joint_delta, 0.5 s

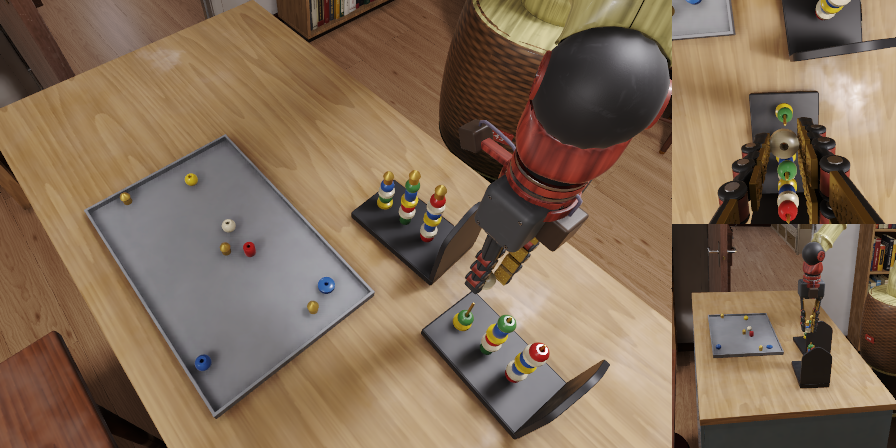R joints -10 16 32 86 0 46 -60, 606 103 176, -1 -1 -100, -94 34 1, 25. Torso joints 293. Base. Camera 920 93 668, -46 -31 -83, -55 84 0

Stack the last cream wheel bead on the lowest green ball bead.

R497506504499504489501497 B500500500
